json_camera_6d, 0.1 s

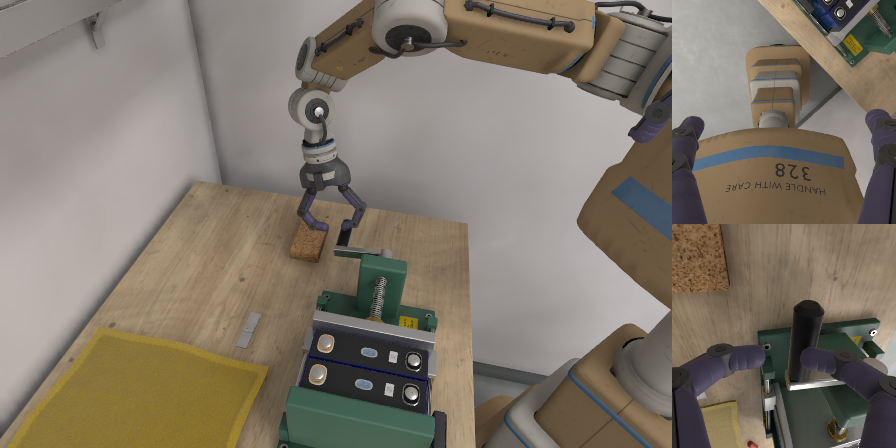R 0 13 806, 18 88 45, 95 -4 -29, 25, tips 0 -22 130, 0 20 130. L 291 -35 292, -3 74 68, -55 -58 60, 126, tips 0 75 146, 0 -74 147. Camera 1574, 3 -73 -68
{"right": {"position": [0.000, 0.013, 0.806], "rotation": [0.239, -0.479, 0.845, 0.955, -0.042, -0.294], "gripper": 0.025, "thumb": [0.000, -0.022, 0.130], "index": [0.000, 0.020, 0.130]}, "left": {"position": [0.291, -0.035, 0.292], "rotation": [-0.836, 0.352, -0.420, -0.548, -0.579, 0.604], "gripper": 0.126, "thumb": [0.000, 0.075, 0.146], "index": [0.000, -0.074, 0.147]}}

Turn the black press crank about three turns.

{"right": {"position": [0.007, 0.021, 0.812], "rotation": [0.242, -0.473, 0.847, 0.952, -0.052, -0.301], "gripper": 0.023, "thumb": [0.000, -0.022, 0.130], "index": [0.000, 0.018, 0.130]}, "left": {"position": [0.290, -0.035, 0.293], "rotation": [-0.836, 0.353, -0.419, -0.547, -0.578, 0.605], "gripper": 0.126, "thumb": [0.000, 0.075, 0.146], "index": [0.000, -0.074, 0.147]}}
